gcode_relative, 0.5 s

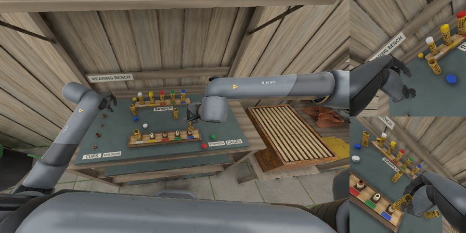R 453 -60 157, -1 0 -100, 97 24 -1, 19, tips 17 28 124, 25 63 125, 6 63 124, -14 42 56. L 539 375 134, 1 0 -100, -99 -14 -1, 18, tips 17 -23 124, 26 -70 125, 6 -44 75, -13 -40 66. Base. Head 3 53. Camera 124 5 621, 60 3 -80, 5 -100 0

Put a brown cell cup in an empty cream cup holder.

T1 G91 G1 X0.0 Y0.0 Z0.0 A0.0 B0.0 C0.0 S4.0
T2 G91 G1 X-51.7 Y40.0 Z-12.3 A-0.1 B0.3 C0.4 S17.8
